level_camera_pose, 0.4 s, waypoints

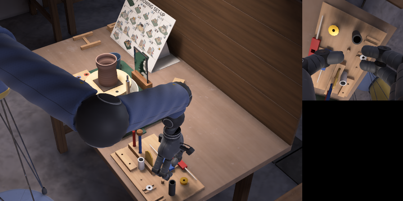R 65 1218 1028, -1 100 0, -58 0 -82, 29, tips 0 -27 159, 15 25 160, -15 25 160. Base. Camera 2106, 0 65 76, 100 0 0
R516804507499600500442500418029t500500500i500500500m500500500 B500500500

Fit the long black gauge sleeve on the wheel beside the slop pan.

R519808502500600500442500419029m500501500
